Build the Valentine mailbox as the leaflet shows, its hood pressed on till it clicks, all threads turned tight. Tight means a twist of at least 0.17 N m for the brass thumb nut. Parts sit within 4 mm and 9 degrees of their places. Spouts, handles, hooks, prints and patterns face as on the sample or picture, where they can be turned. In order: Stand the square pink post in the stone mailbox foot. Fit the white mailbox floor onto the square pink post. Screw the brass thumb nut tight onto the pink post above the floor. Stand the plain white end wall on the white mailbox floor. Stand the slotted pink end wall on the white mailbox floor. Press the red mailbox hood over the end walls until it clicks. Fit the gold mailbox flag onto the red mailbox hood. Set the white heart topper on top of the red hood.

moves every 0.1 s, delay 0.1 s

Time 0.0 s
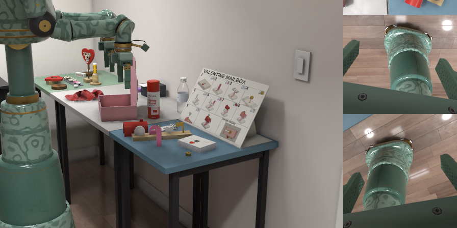C516 R455591688500600500532500405110e389531656 L431591769500600501532500405110e359530761

hold
L497501499
L493502499
L485505497501500500500
L476507495
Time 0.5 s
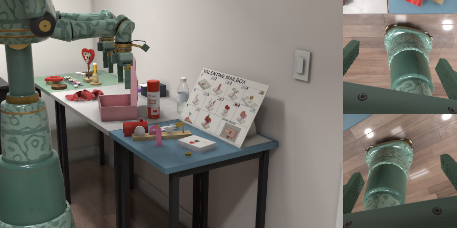C516 R455591688500600500532500405110e390531656 L428592769500600501532501405110e356531760

L465509492501500500500
L457509490501500500500
R499499500 L452508488501500501500
L450506486
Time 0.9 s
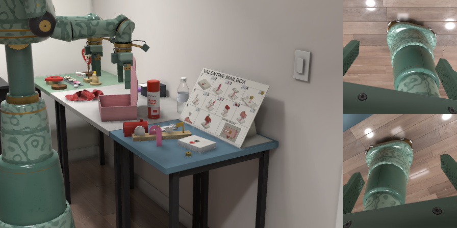C516 R455591688500600500532500405110e390531656 L414596765500600502532502405110e344532758

L450502485e451497495
L451499484500500500500
L451495483
L453492482499500500500
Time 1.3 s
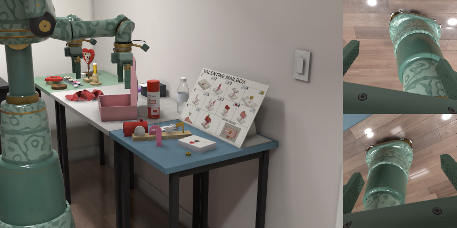C516 R455591688500600500532500405110e389531656 L393596759500600503532503405110e324531755

L458491483
L465491486499500500500
L474492490499500500500
L484494493
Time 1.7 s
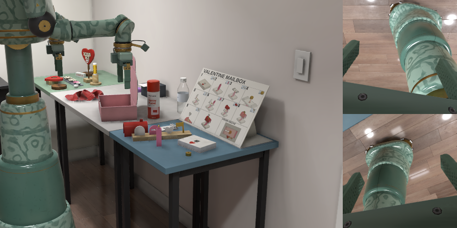C516 R455591688500600500532500405110e389531657 L377593752501600502532501405110e306525752

L492496496499500501500
hold
hold
hold
